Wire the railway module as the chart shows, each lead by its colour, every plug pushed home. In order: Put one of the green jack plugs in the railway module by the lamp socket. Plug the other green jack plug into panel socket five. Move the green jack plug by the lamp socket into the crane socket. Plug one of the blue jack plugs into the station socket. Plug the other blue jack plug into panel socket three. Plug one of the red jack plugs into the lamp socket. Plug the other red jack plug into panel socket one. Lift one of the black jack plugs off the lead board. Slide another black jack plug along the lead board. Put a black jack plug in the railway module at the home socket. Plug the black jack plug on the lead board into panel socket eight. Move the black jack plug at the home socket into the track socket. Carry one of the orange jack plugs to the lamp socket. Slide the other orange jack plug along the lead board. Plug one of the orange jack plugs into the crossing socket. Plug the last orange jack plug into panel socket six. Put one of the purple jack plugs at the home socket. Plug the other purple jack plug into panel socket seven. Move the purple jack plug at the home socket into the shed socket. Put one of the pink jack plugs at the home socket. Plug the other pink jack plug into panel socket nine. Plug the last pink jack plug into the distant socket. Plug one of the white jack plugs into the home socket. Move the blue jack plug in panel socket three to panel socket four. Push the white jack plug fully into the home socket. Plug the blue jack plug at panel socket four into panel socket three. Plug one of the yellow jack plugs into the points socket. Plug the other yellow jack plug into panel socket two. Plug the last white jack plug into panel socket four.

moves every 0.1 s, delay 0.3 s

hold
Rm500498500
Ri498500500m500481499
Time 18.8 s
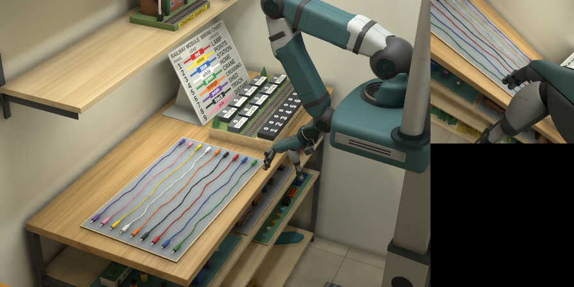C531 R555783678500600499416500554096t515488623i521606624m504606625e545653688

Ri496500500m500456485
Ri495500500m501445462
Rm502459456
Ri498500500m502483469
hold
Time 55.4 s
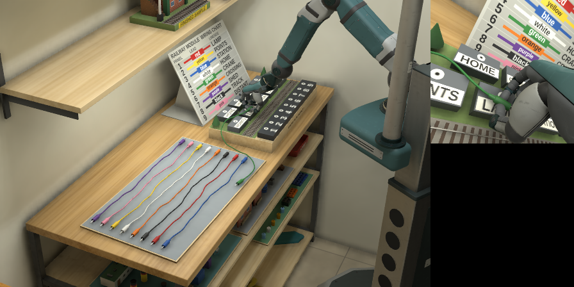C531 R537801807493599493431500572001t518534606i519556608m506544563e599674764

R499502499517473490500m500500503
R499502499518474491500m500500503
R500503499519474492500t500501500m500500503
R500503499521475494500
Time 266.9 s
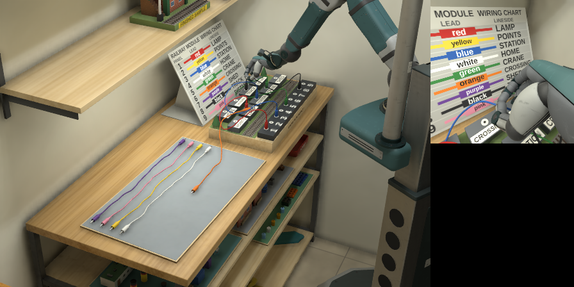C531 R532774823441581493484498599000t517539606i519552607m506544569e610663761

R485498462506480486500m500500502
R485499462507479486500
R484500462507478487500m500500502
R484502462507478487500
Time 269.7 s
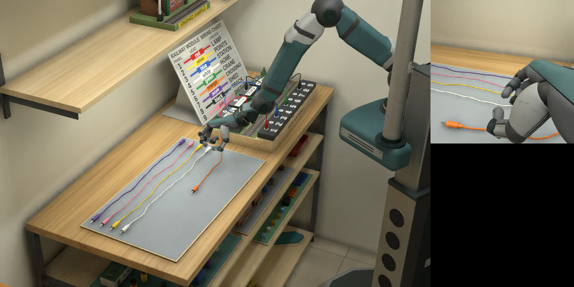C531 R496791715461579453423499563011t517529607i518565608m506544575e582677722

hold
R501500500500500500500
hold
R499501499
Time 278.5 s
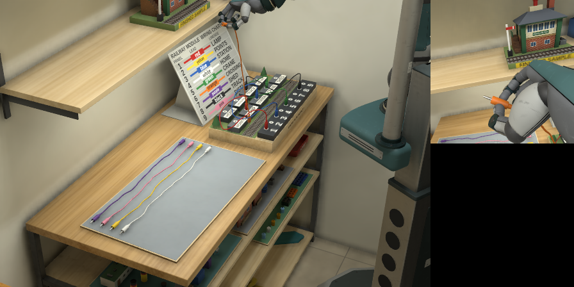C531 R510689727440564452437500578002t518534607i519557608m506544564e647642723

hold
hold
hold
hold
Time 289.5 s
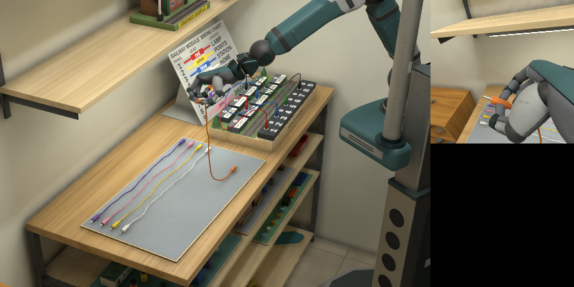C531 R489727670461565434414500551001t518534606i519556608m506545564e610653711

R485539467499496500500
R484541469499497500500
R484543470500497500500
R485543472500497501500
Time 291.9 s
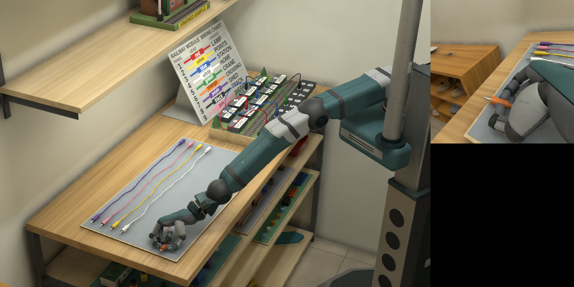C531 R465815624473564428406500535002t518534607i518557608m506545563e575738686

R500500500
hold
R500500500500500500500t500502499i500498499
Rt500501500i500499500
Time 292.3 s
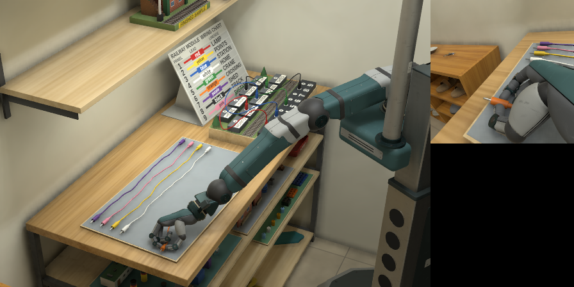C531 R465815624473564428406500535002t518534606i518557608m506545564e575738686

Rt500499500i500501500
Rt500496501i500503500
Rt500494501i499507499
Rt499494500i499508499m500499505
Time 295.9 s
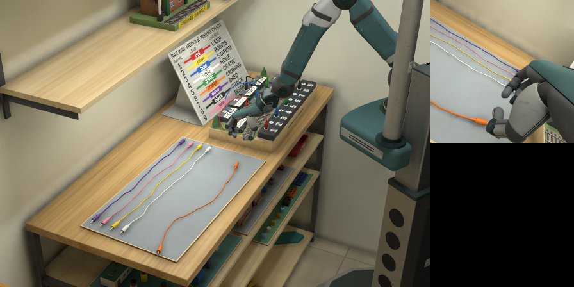C531 R524795735487596477412500547011t518529607i517565608m506543574e595663731

R499508499
hold
hold
R499506500505493498500
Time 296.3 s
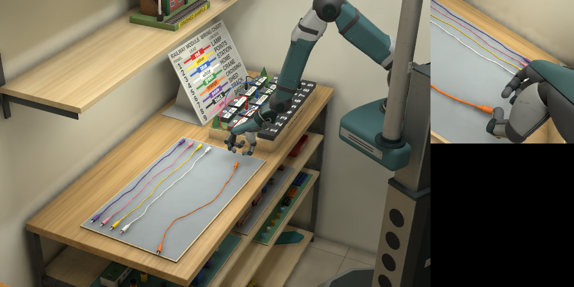C531 R524804734488597477411500546011t518529607i517565608m506543574e588671732

R497512498511485497500
R495515498513481496500
R495515498513482496500
R497515498510486497500
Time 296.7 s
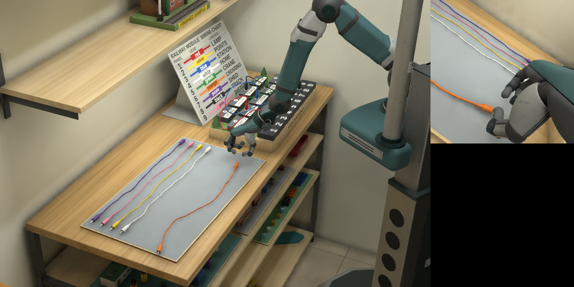C531 R523806734492598483407499536011t518529607i517565608m506543574e586673731

R498516498507490498500
R499514499
R500512500501498500500
hold
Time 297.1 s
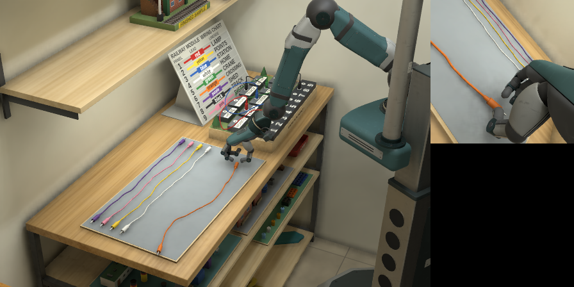C531 R522813734499600497401500516011t518529607i517565608m506543574e582678731

R500502500500500500500
hold
hold
Rt500505500i501495500
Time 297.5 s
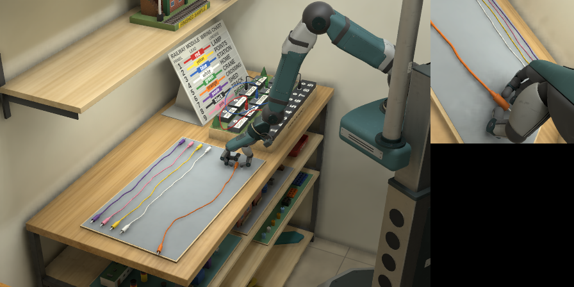C531 R522816734500600498401500514011t518529607i517565608m506543574e581680731

hold
Ri501495500
Ri500495500
Rt500501500i500495500
Rt500498500i500495500
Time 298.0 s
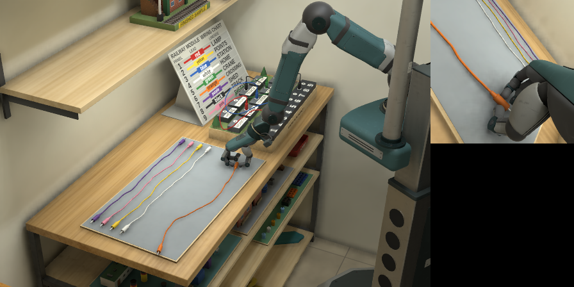C531 R522816734500600498401500514004t518533607i518561608m506543574e581680731

Rt500499499i500499499m500500499
Rm500500498
R500500500504495500500t500503499i500499499m500500497
R500500500511485500500
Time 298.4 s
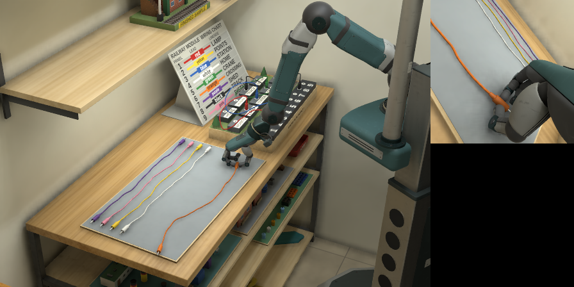C531 R522816734500600498401500514003t517532607i518557608m506543574e581680731

R499500499516478500500m500500498
R500501499518476501500
R500501499518477503500
R500502499518477504500
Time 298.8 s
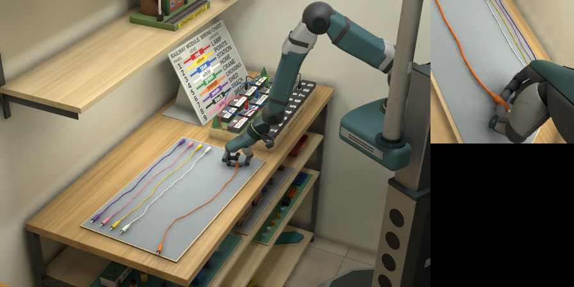C531 R522816734499599511400499496002t517533606i518557608m506543571e580680730

R500502499519478506500
R501502499519478508500
R501502499520480510500
R501502500520481511500
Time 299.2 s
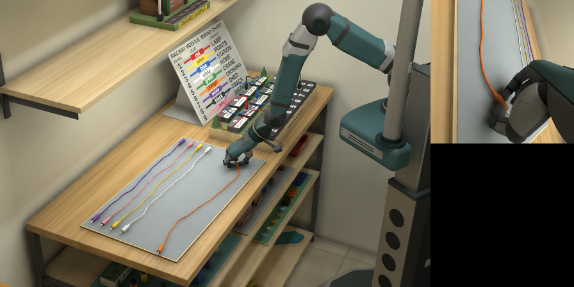C531 R521815735485593535407499464002t518534606i519557607m506543571e580681728

R501502500520483513500
R501502500520485515500
R502502500518488515500
R501502500516490515500
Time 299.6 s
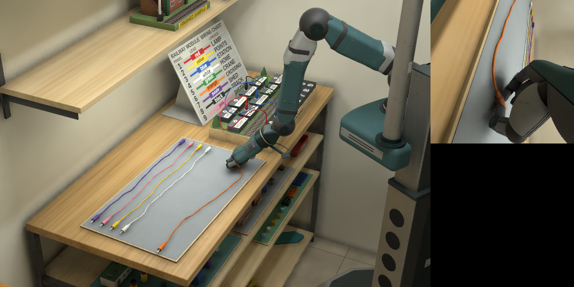C531 R520815735460576552420500439002t517534606i518557608m506543571e577685727

R501502500512494511500
R501502500506497506500
hold
hold
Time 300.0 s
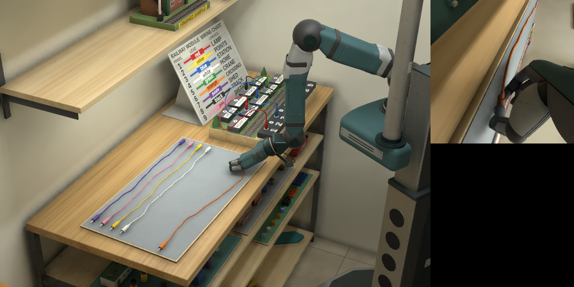C531 R520814735439553559430500429002t517534606i518557608m506543571e573694726

R500496501t501502499i500497499
R500490501t501504498i501495498m500500499
R500486500t501506497i501494497m500500497
R501485500t501504498i501496498
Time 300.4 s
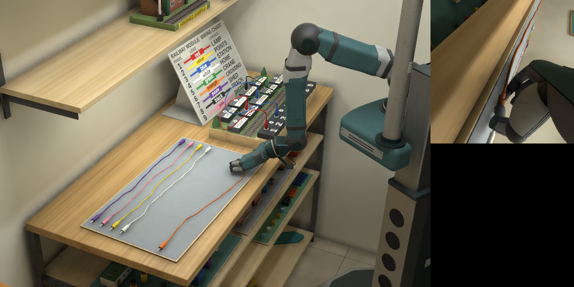C531 R520813735438551560431500428002t517534606i518557608m506543571e573695726

R500486500t501503499i501497499m500500497
R500487501m500500497
R500491500m500501498
Rt500503498
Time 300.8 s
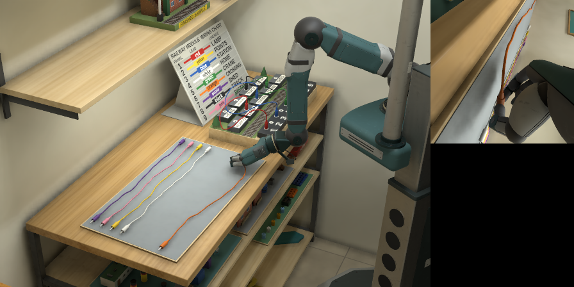C531 R520808735438551560431500428001t518534606i519556608m506544567e575689726

R500500500
hold
R500498501499501500500
R500491505497503500500
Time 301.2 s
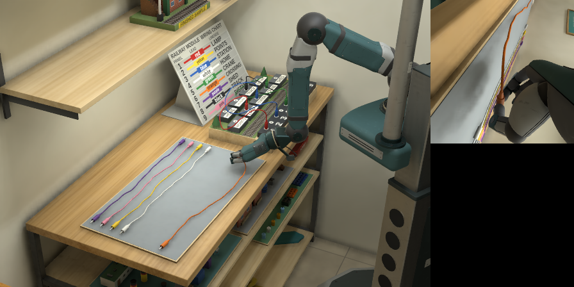C531 R520805735438551560431500428002t518534606i519556608m506544565e576687726

R499483511493506499500
R498479522487511499500
R498478532481516499500
R498479538478519500500
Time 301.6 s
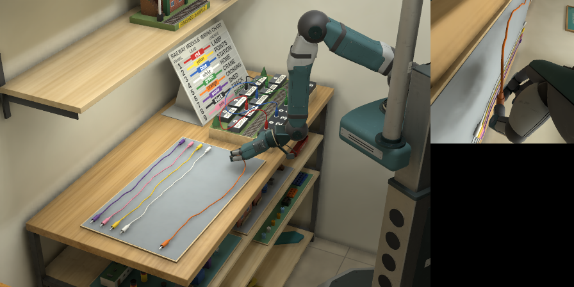C531 R520802737441554560428497431002t518534606i519556608m506544565e578683727

R498479538478520500500
R497479538478520501500
R497479539478520502500
R498479539479520503500
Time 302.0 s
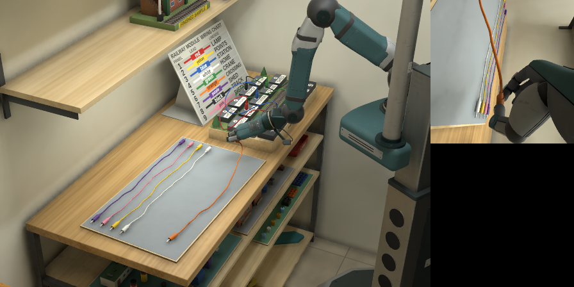C531 R519794751456571554413480455002t518534606i519556608m506544565e586674734

R499479539479520503500
R499479538479520503500
R499480539479521504500
R501481539480521505500
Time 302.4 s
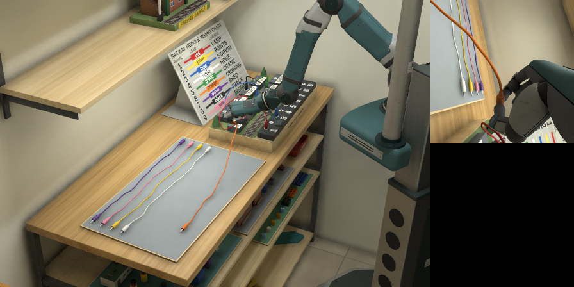C531 R519785767468586539406467495002t518534606i519556608m506544565e594667741

R502482540480521506500
R504484540481521506500
R507487540481521506500
R510491540481522507500i500497498
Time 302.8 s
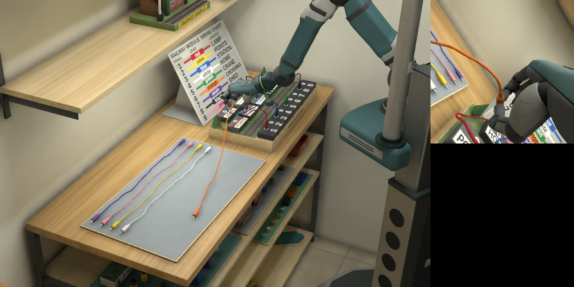C531 R519777782470593521413464533002t518534606i519556608m506544565e601663746

R512494541482522508500
R514498540482522508500
R514499540483522508500
R515500541483522509500t501503499
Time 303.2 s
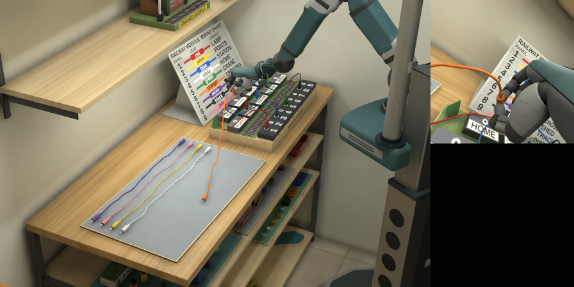C531 R522774796465594507429469563002t518534606i519557608m506544565e605662751

R516501541483522509500
R516502541483522509500
R515503540484522510500t501504498i501496498m500500499
R514509536486520510500i501495498m500500498
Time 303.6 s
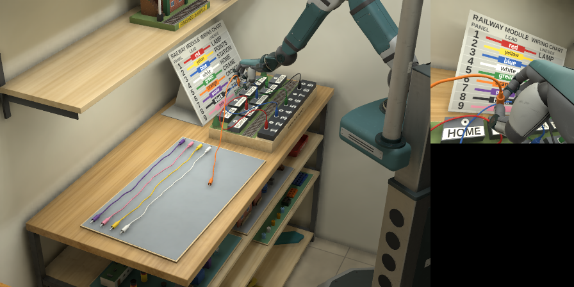C531 R527774811454589496457481588002t518534606i519557608m506544565e607663757

R513516531489517508500t501505497i501495497
R509523521493511505500t501506497i501494497
R505526511497505502500t500504498i500496498m500501499
R502527504499502501500t500503499i500497499
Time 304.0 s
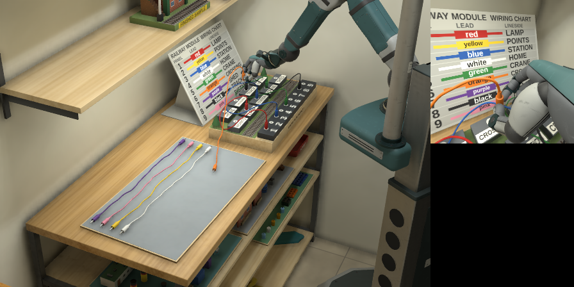C531 R532778826441580493485497599002t518534606i519556608m506544564e608667765

R502526501m500500501
R502517500t500504498i501496498
R501507500m500499502
hold
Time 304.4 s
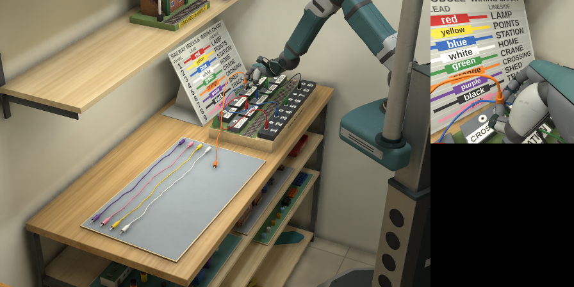C531 R533788828439579494490500600002t518534607i518556608m506545563e604675770

hold
hold
R492503499501499502500
R484505498502499504500
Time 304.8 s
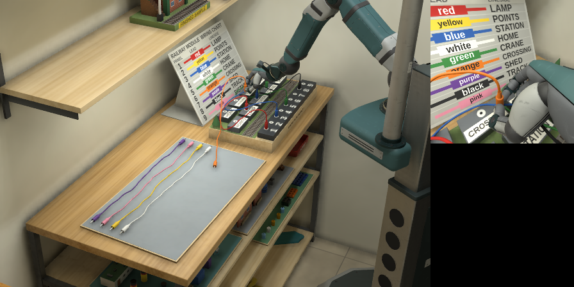C531 R533790828439579494490500600001t518534606i519556608m506544565e603676771

R480507498502498504500
R482508498502499504500
R488508498502499504500
R493508498
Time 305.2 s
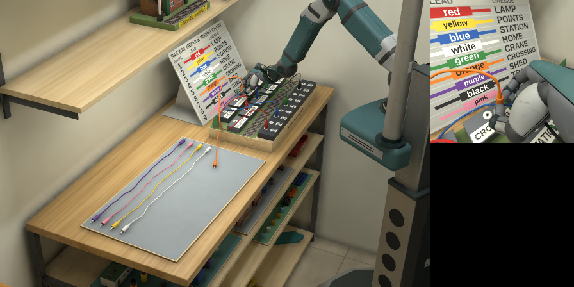C531 R528792828436577495489498599001t518534606i519556608m506544565e600679771

R497507499
R499506500
R500505500
R500505500
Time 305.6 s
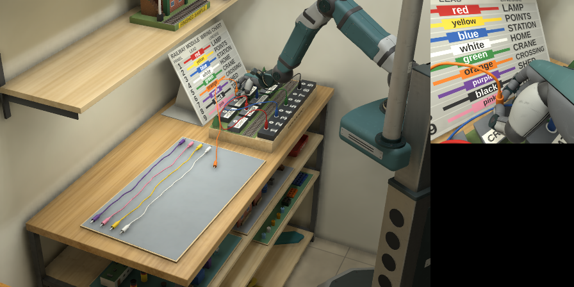C531 R524795827433574495488496599001t518534606i519556608m506544565e598683772

hold
hold
Ri501495498
Ri501496498
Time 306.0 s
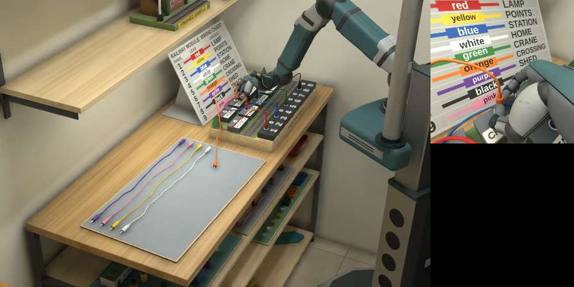C531 R524797827433574495488496599001t518534606i519556608m506544565e597685772

Rt500505498i501495498
Rt500508496i501492496
Rt500510495i501491495m500500499
R500503500t501510495i501490495m500501499
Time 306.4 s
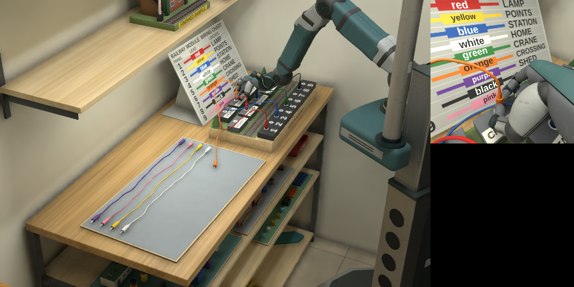C531 R524797827433574495488496599001t518534606i519556608m506544565e597685772

R500506500m500501498
R500507499t501511495i502489494
R500508498t501513494i503488493
R500508498t501515492i503486491
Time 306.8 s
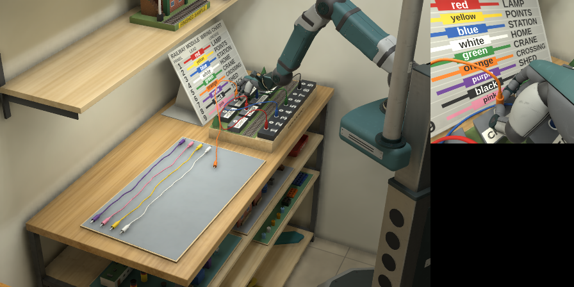C531 R524797828433574495488495599002t518534606i518556608m506545564e597685773

R500507497t501517491i503484490
R499508497t502518489i504483488
R498508498t502520488i504481487
R498508499
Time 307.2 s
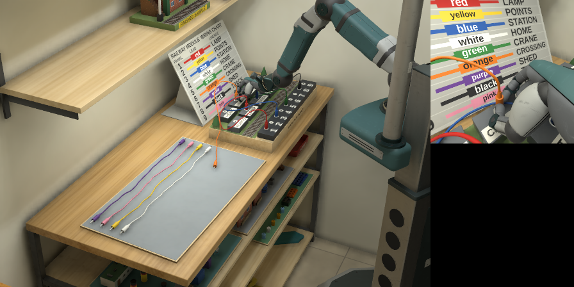C531 R524799827433574496488495599001t518534606i519556608m506545563e596686773

R499509500
R500509500
R501509500
R502510499
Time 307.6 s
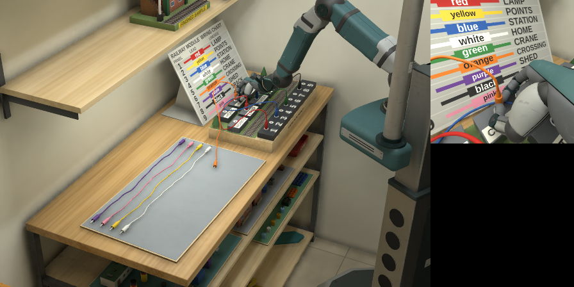C531 R524799828433574495488495599001t518534606i519556608m506545563e596687773

R501510498
R500508497
R499507496
R499508497
